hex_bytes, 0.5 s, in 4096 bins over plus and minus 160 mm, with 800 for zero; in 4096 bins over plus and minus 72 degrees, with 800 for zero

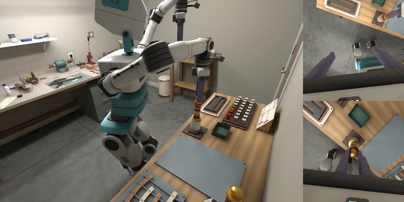R 224 385 703, 0 100 0, -10 0 -99, 26. L 164 164 980, 0 100 0, -22 0 -98, 128. Base. Camera 604, -3 49 87, 100 5 0

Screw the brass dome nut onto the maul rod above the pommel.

8067FC7F77FE800E76FF3800800800800800800000800800800
